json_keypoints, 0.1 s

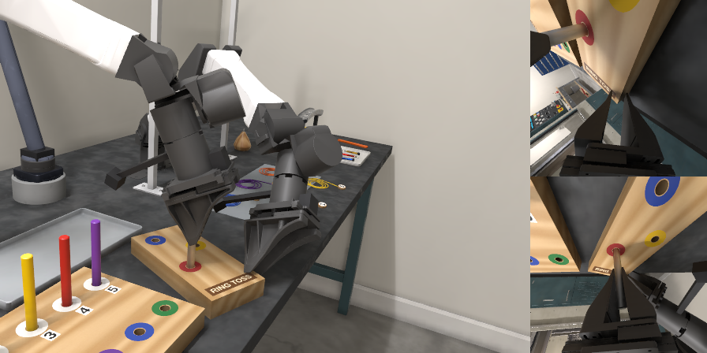R 433 -112 81, 41 11 -91, -29 96 -1, 11. L 518 -71 34, 21 -71 -67, 32 70 -64, 21. Camera 747 -649 398, -34 88 -33, 91 39 10
{"right": {"points": [383.3, -126.1, 189.6, 437.0, -127.4, 81.1, 428.0, -97.6, 80.8]}, "left": {"points": [492.9, 14.4, 114.3, 524.9, -56.3, 20.5, 511.8, -85.0, 46.7]}}

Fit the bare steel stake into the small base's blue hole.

{"right": {"points": [384.5, -126.6, 201.5, 436.0, -122.6, 92.6, 429.8, -102.4, 92.5]}, "left": {"points": [492.8, 14.5, 114.3, 524.8, -56.4, 20.6, 511.8, -84.9, 46.6]}}
